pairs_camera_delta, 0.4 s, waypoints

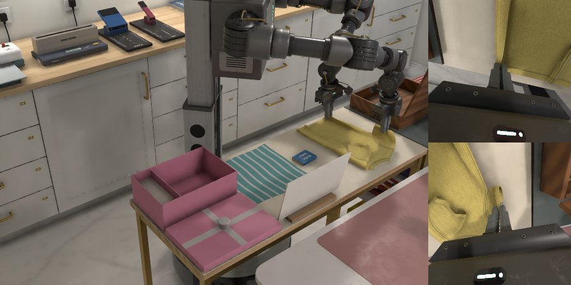R 640 -51 1947, 7 82 57, 80 -38 46, 4. L 461 -113 2088, 10 82 56, -80 40 -44, 4. Base. Camera 1053, -1 -84 -54

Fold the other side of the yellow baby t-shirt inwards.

R: position x=-32 y=-10 z=-35 rotation rx=+2.2 ry=+1.5 rz=-2.5 grip=+2 | L: position x=-10 y=-6 z=-13 rotation rx=+1.9 ry=+3.2 rz=-4.2 grip=+2 | base forward=+0 left=+0 turn_left=+0.0
